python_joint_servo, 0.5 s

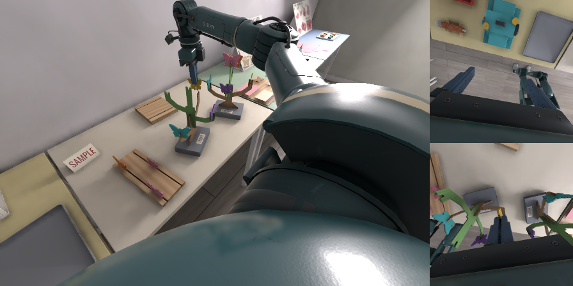R joints 94 55 -88 55 -92 98 -24, 534 -494 245, -4 -2 -100, 41 -91 0, 4. L joints -1 118 11 94 119 -97 8, 368 475 393, 0 0 -100, 0 -100 0, 110. Torso joints 432. Base. Head -51 47. Camera 80 -62 560, 43 -53 -73, -77 -63 0
right.servo_j([1.645, 0.960, -1.534, 0.964, -1.610, 1.713, -0.426])
right.gripper.move(0.004)
left.servo_j([-0.014, 2.060, 0.187, 1.636, 2.073, -1.689, 0.147])
left.gripper.move(0.110)
torso.move(0.432)
base.move(0.000, 0.000, 0.000)
head.move(-0.884, 0.820)

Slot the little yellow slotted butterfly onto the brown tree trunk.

right.servo_j([1.633, 1.005, -1.520, 1.018, -1.593, 1.685, -0.414])
right.gripper.move(0.000)
head.move(-0.882, 0.820)
